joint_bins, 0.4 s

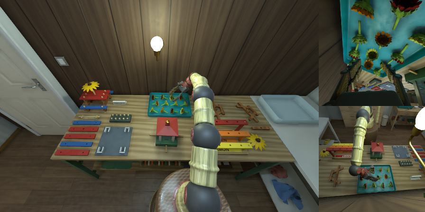R joints 30 61 13 42 37 75 41, 796 -256 121, 20 56 -80, -97 -1 -25, 70. Torso joints 236. Base. Camera 57 158 927, 62 -24 -75, -35 -94 0

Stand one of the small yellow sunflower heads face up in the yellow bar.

126 137 129 124 130 122 125 136 128 128 128 128
